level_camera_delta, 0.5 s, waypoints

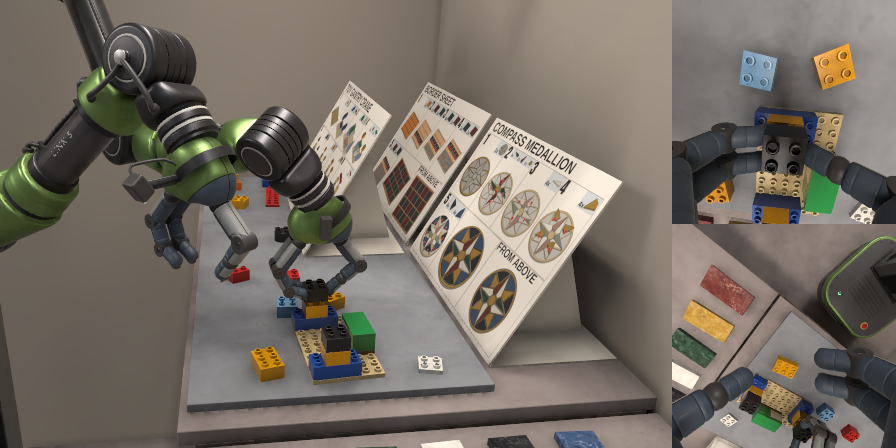R -140 311 681, 0 100 0, -79 0 61, 47, tips 0 -33 129, 12 31 130, -12 32 131. L -17 429 871, -4 100 -1, 97 4 24, 25, tips 0 21 128, 12 -21 130, -12 -21 130. Base. Camera 495, 1 34 94, 100 -3 0

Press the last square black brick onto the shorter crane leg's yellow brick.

R500500500500500500501t500500500i500501500m500501499 L498516501500500500485t500481490i500517491m500517491 B500500500
